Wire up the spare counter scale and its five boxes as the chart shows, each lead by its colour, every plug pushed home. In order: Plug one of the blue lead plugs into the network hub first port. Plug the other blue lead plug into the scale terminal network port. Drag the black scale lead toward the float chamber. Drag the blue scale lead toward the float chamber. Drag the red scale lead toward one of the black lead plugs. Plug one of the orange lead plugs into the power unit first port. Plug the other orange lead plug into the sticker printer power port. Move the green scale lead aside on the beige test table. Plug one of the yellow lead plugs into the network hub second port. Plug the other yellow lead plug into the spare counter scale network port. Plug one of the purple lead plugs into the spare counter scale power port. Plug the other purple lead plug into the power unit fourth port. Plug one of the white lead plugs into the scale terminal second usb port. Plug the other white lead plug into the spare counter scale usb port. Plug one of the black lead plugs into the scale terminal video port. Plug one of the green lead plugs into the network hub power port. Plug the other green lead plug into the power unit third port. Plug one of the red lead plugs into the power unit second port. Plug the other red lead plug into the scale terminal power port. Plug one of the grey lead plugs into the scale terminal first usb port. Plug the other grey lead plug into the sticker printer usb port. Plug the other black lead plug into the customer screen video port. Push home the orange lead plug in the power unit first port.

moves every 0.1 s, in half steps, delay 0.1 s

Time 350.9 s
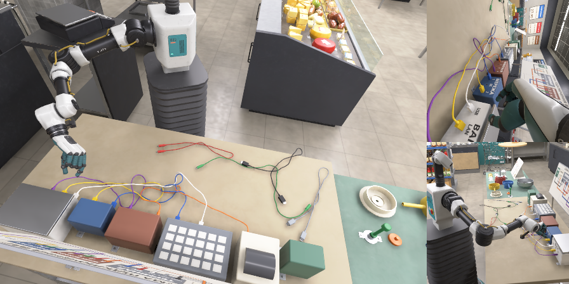C549 R381691372486571431598500480019t515524625i515571625m507543574r490540566l479539559e349645486

B506512523
B510519536
B513524548
B515529558
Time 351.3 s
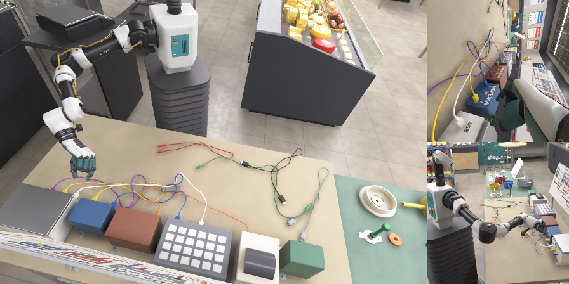C549 R401691366492571430599500488019t515524625i515571625m507543574r490541566l479539560e362645474

B517534566
B518537572
B519540577
B519541580
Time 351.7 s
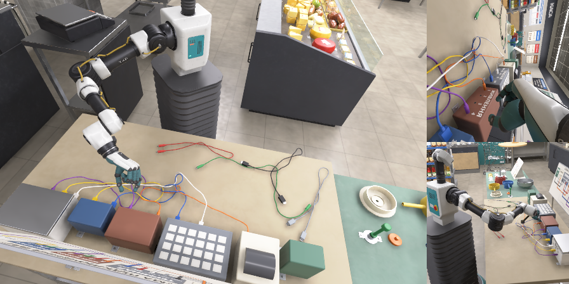C549 R444692356504571429600500505019t515524625i515571625m507543574r490541566l479539560e384645458

B519541579
B519539577
B518536572
B517533566
